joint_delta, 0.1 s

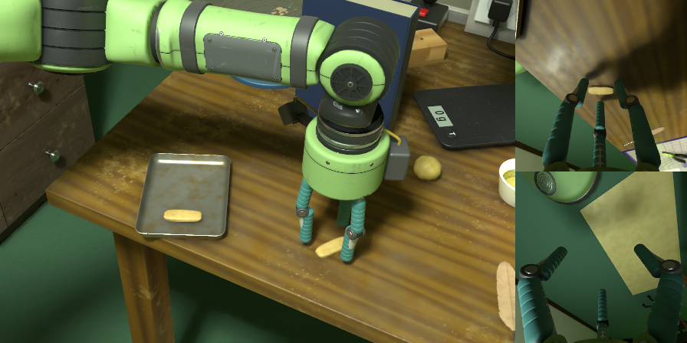R joints 103 5 -85 81 -78 98 -102, 450 55 894, 0 0 -100, 0 100 0, 102. L joints 32 64 -24 73 66 -94 -12, 442 535 680, 0 0 -100, 11 99 0, 46. Torso joints 551. Camera 557 39 1232, -29 68 -68, 91 41 3

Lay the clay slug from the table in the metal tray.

R500500500500500500500500 L497493497490494512495500
